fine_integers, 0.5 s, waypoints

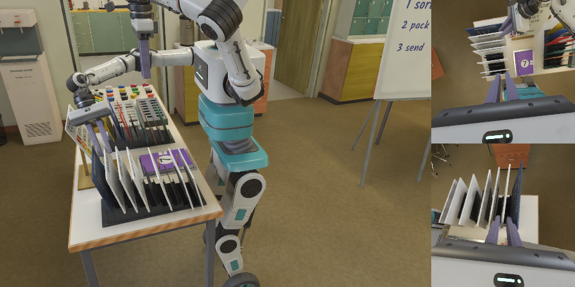R 524 141 998, -24 53 -81, 97 6 -25, 18. L 361 146 1267, 0 0 -100, 6 -100 0, 14. Base. Camera 425 1107 1540, -26 -83 -49, -96 29 3
52447,14086,99844,-18104,-17861,-2840,1843,36116,14560,126691,-31353,-969,-44,1368,0,0,0

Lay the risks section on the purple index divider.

52381,14073,99545,-18125,-17854,-2852,43,36133,14578,126714,-31423,-746,-30,1368,-7,5,-1
